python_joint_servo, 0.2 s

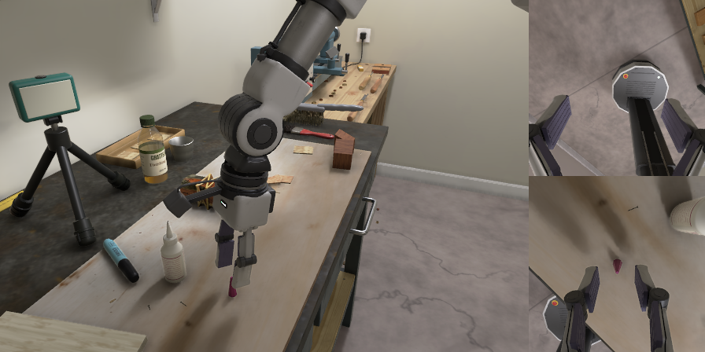R joints 109 11 71 -3 -28 -8, 686 -342 53, 17 0 -98, 0 -100 0, 40. L joints 149 0 96 0 -53 0, 563 248 333, 0 0 -100, 0 -100 0, 96. Torso joints 795. Camera 881 55 440, -47 -75 -47, -84 54 -1
right.servo_j([1.905, 0.188, 1.240, -0.057, -0.485, -0.134])
right.gripper.move(0.040)
left.servo_j([2.605, -0.001, 1.671, 0.000, -0.932, 0.001])
left.gripper.move(0.096)
torso.move(0.795)

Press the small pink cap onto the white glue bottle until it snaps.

right.servo_j([1.850, 0.184, 1.204, -0.037, -0.465, -0.150])
